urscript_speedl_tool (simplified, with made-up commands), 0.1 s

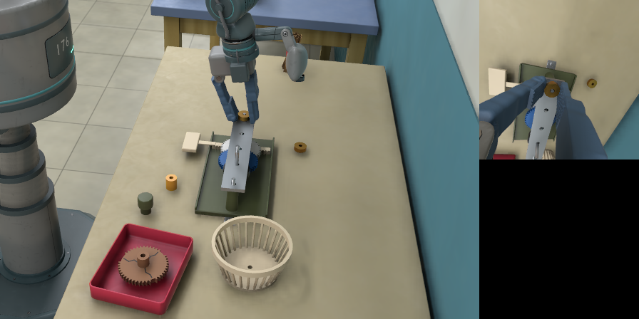R 57 692 1069, 19 98 -3, 97 -19 -13, 24. Camera 771, 3 60 80, 100 -5 0

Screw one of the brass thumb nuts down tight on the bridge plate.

speedl(in_tool([0.000, 0.000, 0.000, 0.00, 0.00, 0.00]), a=5)
rq_move(255)
